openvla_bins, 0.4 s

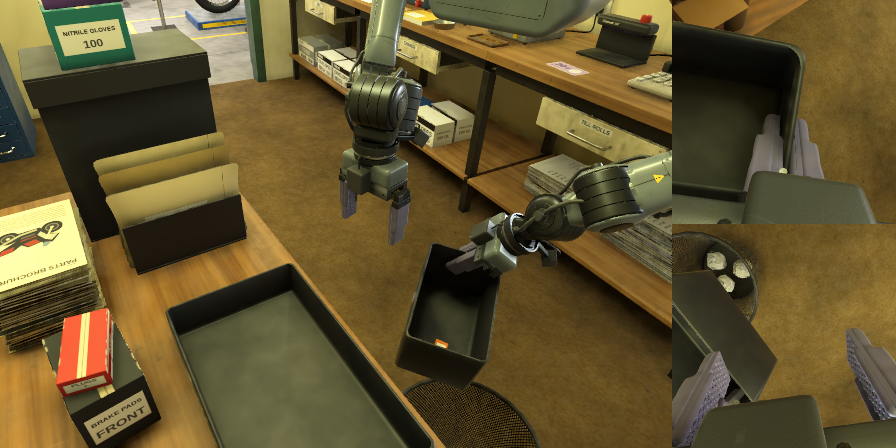R 59 -4 773, 0 81 59, -70 -42 58, 94. L 224 73 860, -53 39 75, 34 -71 61, 8. Base. Camera 1270, 0 -81 -59

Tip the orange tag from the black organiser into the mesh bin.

128 128 128 128 128 128 255 122 129 121 171 95 109 1 128 128 128
